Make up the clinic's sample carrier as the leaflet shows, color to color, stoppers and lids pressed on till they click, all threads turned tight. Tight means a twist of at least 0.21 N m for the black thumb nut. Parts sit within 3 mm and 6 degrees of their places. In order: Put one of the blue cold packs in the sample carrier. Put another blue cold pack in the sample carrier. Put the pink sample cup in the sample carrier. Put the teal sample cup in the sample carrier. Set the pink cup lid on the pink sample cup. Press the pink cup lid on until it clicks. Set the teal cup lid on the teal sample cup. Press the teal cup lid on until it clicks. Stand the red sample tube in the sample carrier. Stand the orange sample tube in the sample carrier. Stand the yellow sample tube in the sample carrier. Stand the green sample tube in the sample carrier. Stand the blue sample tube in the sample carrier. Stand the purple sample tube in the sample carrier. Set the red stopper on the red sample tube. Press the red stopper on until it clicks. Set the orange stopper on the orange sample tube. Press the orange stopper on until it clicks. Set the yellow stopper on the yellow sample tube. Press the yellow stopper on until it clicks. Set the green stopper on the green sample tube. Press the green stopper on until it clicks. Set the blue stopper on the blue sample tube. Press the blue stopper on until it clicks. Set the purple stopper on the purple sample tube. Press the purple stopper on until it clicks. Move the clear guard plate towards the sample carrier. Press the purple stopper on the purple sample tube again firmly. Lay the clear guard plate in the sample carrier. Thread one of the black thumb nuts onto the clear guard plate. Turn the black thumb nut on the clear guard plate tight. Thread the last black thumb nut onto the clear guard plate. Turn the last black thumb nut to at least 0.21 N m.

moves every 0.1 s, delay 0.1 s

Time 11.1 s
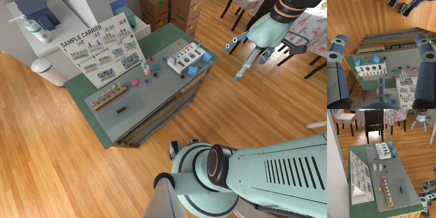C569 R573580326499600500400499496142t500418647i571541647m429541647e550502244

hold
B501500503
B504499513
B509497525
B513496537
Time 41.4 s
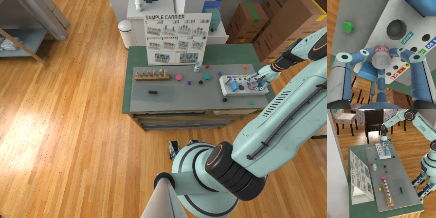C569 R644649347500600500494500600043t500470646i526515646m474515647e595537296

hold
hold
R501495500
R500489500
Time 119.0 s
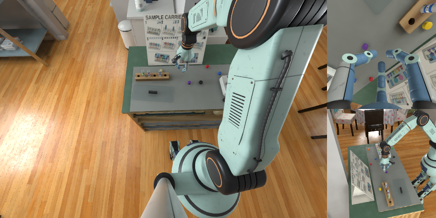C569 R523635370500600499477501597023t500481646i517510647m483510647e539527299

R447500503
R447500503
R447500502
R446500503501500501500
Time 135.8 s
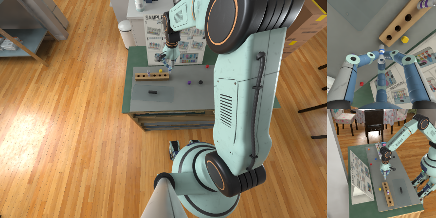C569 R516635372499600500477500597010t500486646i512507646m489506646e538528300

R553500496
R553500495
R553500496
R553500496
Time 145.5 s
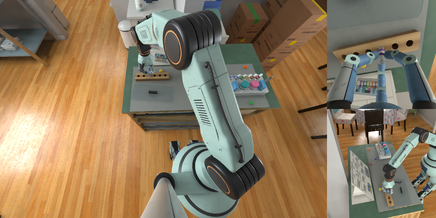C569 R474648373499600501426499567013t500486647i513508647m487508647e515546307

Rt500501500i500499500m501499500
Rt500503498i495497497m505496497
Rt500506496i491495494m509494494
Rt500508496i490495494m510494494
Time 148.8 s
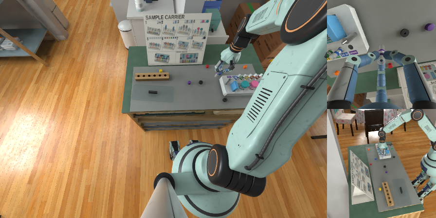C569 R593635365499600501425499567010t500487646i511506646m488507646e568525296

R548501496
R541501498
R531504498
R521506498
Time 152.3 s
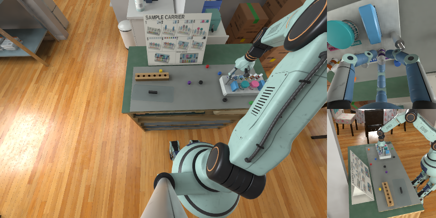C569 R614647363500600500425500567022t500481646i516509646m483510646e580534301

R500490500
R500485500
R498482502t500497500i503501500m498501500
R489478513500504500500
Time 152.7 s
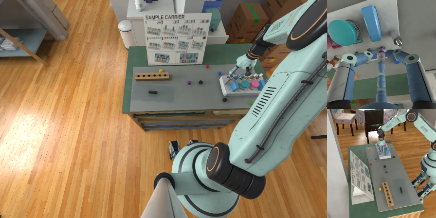C569 R614642363501600500425500567022t500481646i516510646m483510646e578531299

R479477524500507501500t500498500
R471486533500508501500m499501500
R467497538500509500500
R466505538500509500500
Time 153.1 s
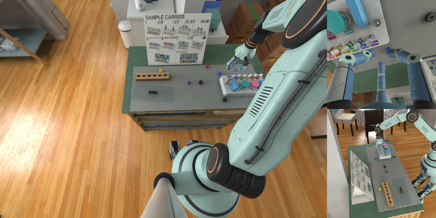C569 R604634374500600500433500574027t500478646i519511646m481511646e573534304

R466509538501509501500
R467515537501509500500
R470520534501508500500
R476527527501507500500
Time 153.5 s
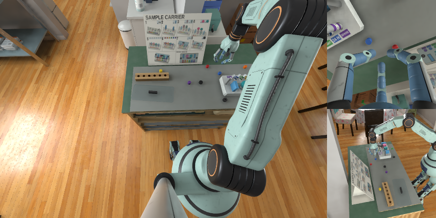C569 R589639391500600499444500583028t500478646i519511646m481511646e568546314

R483531519501507500500
R491529510501506501500
R497521504501504501500
R500512501
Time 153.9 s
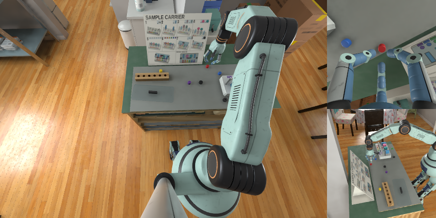C569 R583652398499600500452500588028t500478646i519511646m481511646e567556320

R500504500
hold
hold
R501507500500500499500
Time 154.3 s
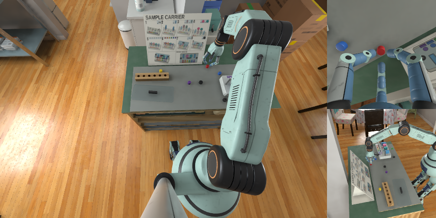C569 R583654398499600500453499588028t500478646i519511646m481511646e567556320

R501514501
R500516501
R500515500
R500512499
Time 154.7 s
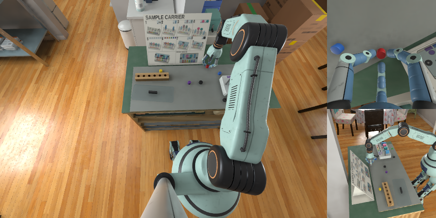C569 R583660398500600500453500588028t500478646i519511646m481511646e567560322

R500508500
hold
hold
Rt500505500i496498500m504498500
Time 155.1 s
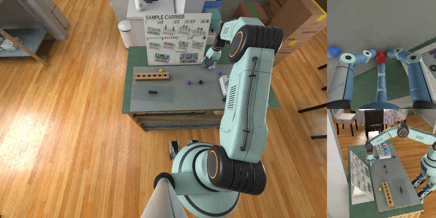C569 R583662398500600500453500588028t500478646i519511646m481511646e567561322

hold
Rt500505500m504498500
Rt500505500i496498500m504497500
Rt500500499i496498500m500499500
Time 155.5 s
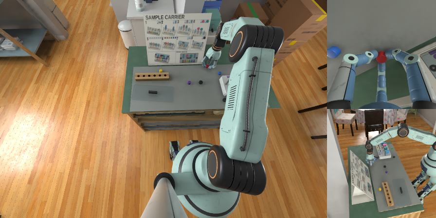C569 R583662398500600500453500588019t500483647i516509647m484509647e567561322

Rt500501499i499500499m502499499
Rt500505498i495497497m506496497
Rt500507498i494497497m508495496
Rt500505498i495497498m506496497
hold
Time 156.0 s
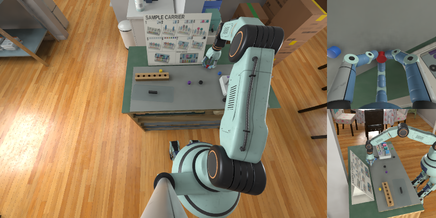C569 R583662398500600500453500588018t500484647i515508646m485509647e567561322

hold
R500497500
R500493500
R502486499500502500500
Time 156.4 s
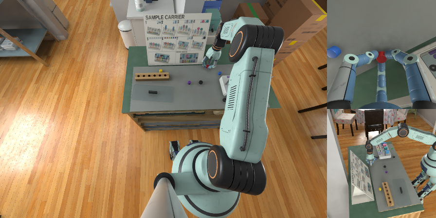C569 R583661398500600500453500588018t500483646i515508646m485509647e567560322

R505478498500504500500
R512469495500507500500
R521464490500509500500
R531466486500509500500
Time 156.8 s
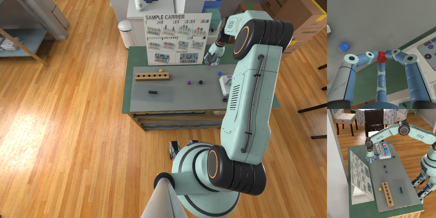C569 R587650396500600501460500592018t500483646i515508646m485509647e569552317

R537474484499509500500
R541480482499509500500
R542484481500509500500
R543489480500509500500
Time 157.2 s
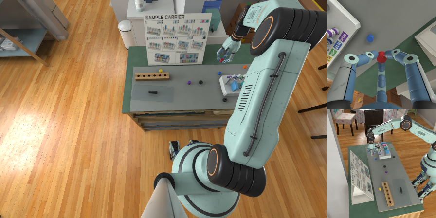C569 R603639389500600500473500596018t500483646i515508646m485509647e577546312

R544491480500509500500
R544494480499509500500
R544496480499509500500
R545497480500509499500
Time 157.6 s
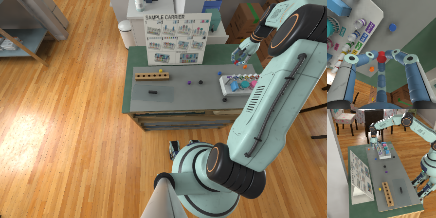C569 R623635380500600500487500599018t500483646i515508646m485509647e586544307

R545498480500509499500
R545499480500509500500
R544500480500509500500
R541500482500508499500
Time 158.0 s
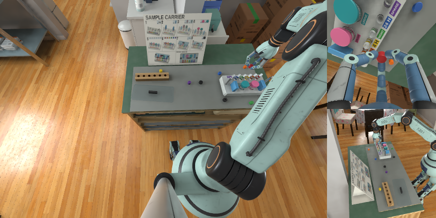C569 R643634371500600501500499600018t500483646i515508646m485509647e595547304

R536500483499507499500
R528500487500506500500
R520501491500504500500
R511500496500502499500
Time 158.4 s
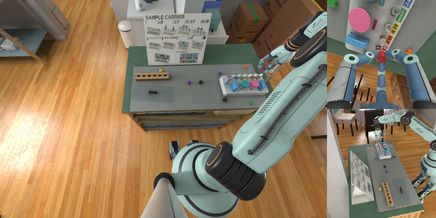C569 R657635365500600500510500599018t500483646i515508646m485509647e602550301

hold
hold
hold
hold
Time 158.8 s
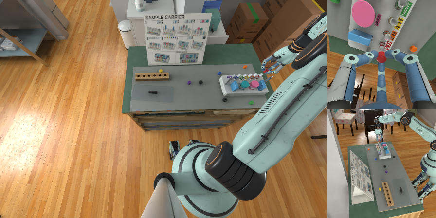C569 R659635364501600500511500599018t500483646i515508646m485509647e602551301

hold
R500502500i496496497m506497497
R500503501
R500503501
R500503501
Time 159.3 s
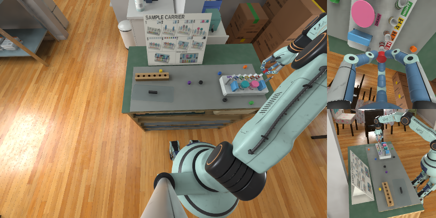C569 R659635364501600500511500599018t500483646i515507646m485509646e602551302

R500504500
R500505500
R500505500i495498498
R500505500
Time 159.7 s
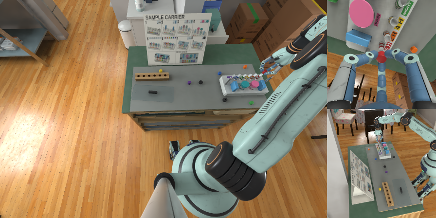C569 R659637364501600500511500599018t500483646i515507646m486509646e603552302

R500506500
R500506500
R500505500
R500505500
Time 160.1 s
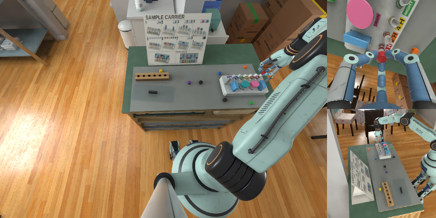C569 R659640364501600500511500599018t500483646i515508646m486509646e603553302

R500506500
R500506500
R500505500
R500504500
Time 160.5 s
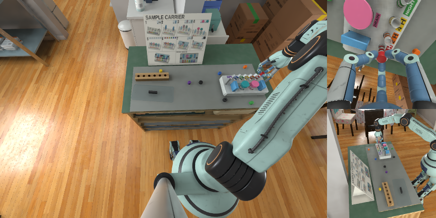C569 R659642364501600500511500599018t500483646i515508646m486509646e603554303

hold
Ri495498498m505495497
hold
hold
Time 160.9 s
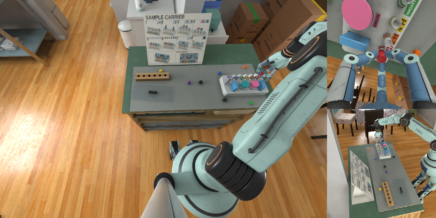C569 R659643364501600500511500599018t500483646i515508646m485509646e603554303

Rt500502499i497499499m503498499
Rt500501500i500499500m500501500
Rt500498500i502501500m498502500
Rt500496500i504502500m497502500
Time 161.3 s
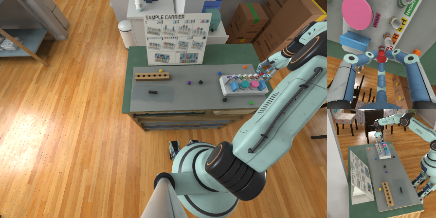C569 R659643364501600500511500599019t500483647i516508646m484509647e603554303

hold
Rt500497500i502501500
Rt500498500m498501500
Ri500501500
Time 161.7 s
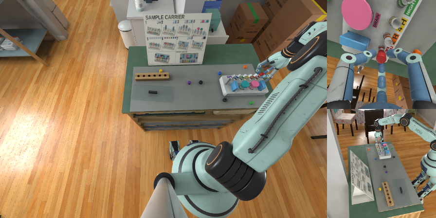C569 R659643364501600500511500599028t500478646i519511646m481512646e603554303

Rm499500500
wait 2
R500494500i501500500
R500488500
R500488500t500506498i494496498m507496497
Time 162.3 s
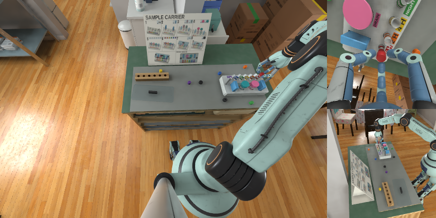C569 R659640365501600500511500599028t500478646i519511646m481511646e603553302

R500493500t500502500i499499500m501499500
R500497500t500507497i491495496m509495496
Rt500498501i502501501m498501501
Rt500502501i499500501m502499501
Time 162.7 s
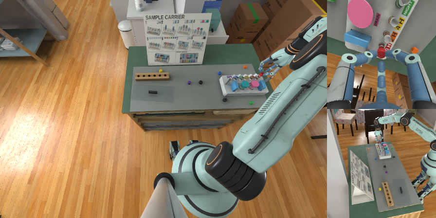C569 R659638364501600500511500599016t500483645i514507644m487508644e603552302

Ri500501503
Rt500503501
Rt500504500i497498500m503498500
Rt500505500i496497500m503498500
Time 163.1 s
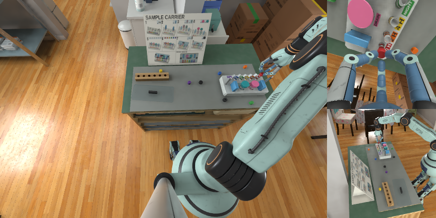C569 R659638364501600500511500599015t500484647i514508647m486508646e603552302

Rt500505500i496497500m503498500
Rt500504500i496498500m504498500
Rt500503499i496498498m504498499
Rt500510495i487493492m512493493
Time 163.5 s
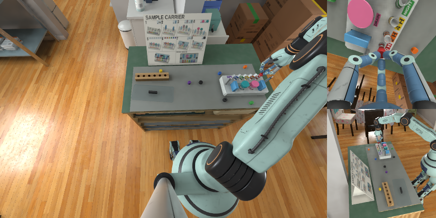C569 R659638364501600500511500599005t500490646i509506646m490506646e603552302

Rt500503499i496498498m503498498
Rt500507497i491495495m509495495
R500504500t500501500i498499500m501499500
R500508500i499499500m501500500
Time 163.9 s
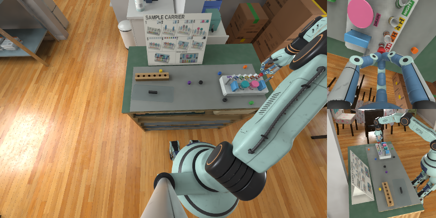C569 R659639364501600500511500599000t500493645i506504645m493504645e603552302

R500511500t500497501i502501502m498501502
R500512500
R500512500i502501502
Rt500497502i503501502m498501502
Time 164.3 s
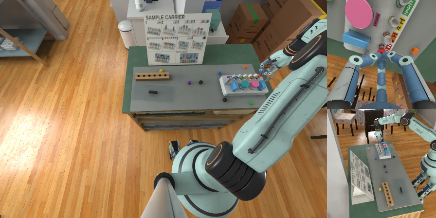C569 R659640365501600501511499599000t500492645i507504645m493504645e603553303

Ri502501501m499501501
Rt500502499i497498498m504498498
Rt500505497i492495495m508495495
R500507500t500507497i490494494m510494494
R500501500t500507497i489494494m511494494
R500493500t500502499i495497497m505497497
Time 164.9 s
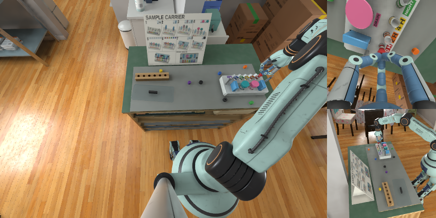C569 R659640365501600500511500599000t500493645i506503644m494503644e603553302

R500485500t500492500i505503500m495503500
R500479500t500486502i512507502m488507502
R500479500t500487502i512508502m488507502
R501484500
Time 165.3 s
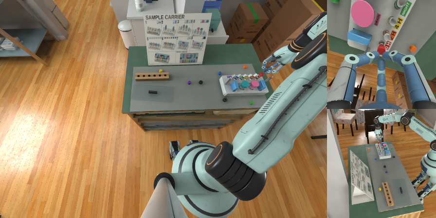C569 R659632365501600500511499599019t500481646i514508646m485508646e602550301

R500489500m496503501
R500494500
Ri501500500
hold
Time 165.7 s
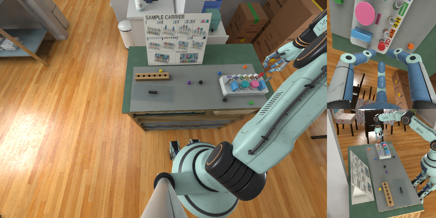C569 R659629364501600500511500599027t500478647i519511646m482511647e602549301

hold
B500499500
B500494500
B500487500
B499480500
B499475500
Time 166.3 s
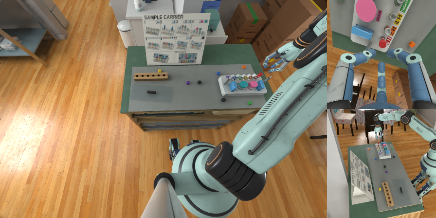C569 R659629364501600500511500599027t500478647i519511646m482511647e602549301

B500471500
B500468500
B500466500
B499467500
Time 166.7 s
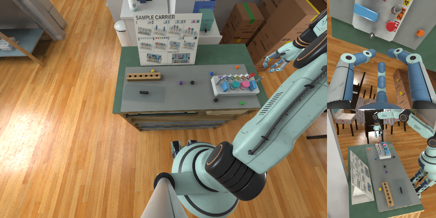C569 R659629364501600500511500599027t500478647i519511646m482511647e602549301

B499469500
B500472501
B500475501
B500481500
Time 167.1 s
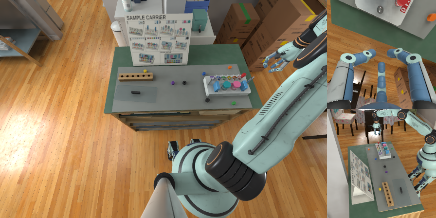C569 R659629364500600500511500599027t500478647i519511646m482511647e602549301

B500487500
hold
hold
hold
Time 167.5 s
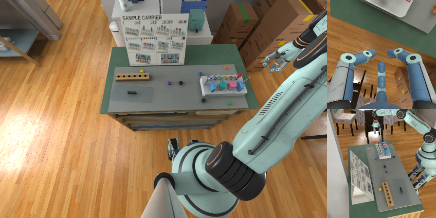C569 R659629364500600500511500599027t500478647i519511646m482511647e602549301

hold
R501500500
hold
hold
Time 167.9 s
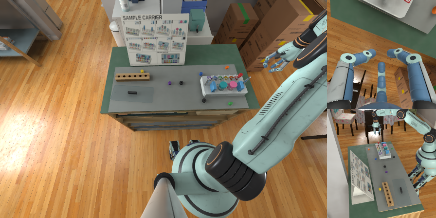C569 R659629364501600500511500599027t500478647i519511646m482511647e602549301

R491500507500499500500
R482501514500497501500
R472501522500496500500
R465503528500495500500
